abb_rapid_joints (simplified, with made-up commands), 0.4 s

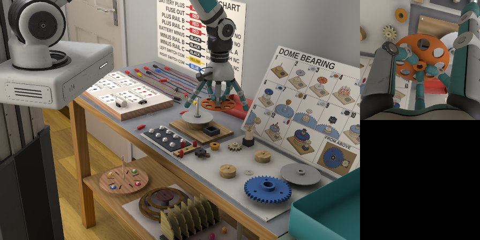R joints -45 45 99 -1 36 -53, 449 392 118, 1 -1 -100, -16 99 -1, 21, tips 0 -18 132, 100 -33 140, 10 15 132, -11 15 132, -91 -30 145. Torso joints 815. Base. Camera 686 -938 682, -24 87 -42, 96 27 0
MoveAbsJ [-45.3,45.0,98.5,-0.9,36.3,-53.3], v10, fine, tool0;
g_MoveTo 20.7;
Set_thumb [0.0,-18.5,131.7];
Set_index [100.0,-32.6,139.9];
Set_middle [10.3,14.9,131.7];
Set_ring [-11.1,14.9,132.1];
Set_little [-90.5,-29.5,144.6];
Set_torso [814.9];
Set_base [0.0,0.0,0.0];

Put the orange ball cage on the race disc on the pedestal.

MoveAbsJ [-54.3,43.1,100.3,-0.1,36.6,-42.0], v300, fine, tool0;
g_MoveTo 5.9;
Set_thumb [0.0,-6.7,122.7];
Set_index [100.4,-32.7,139.9];
Set_middle [4.4,6.0,124.2];
Set_ring [-4.0,4.9,123.9];
Set_little [-89.3,-28.5,144.8];
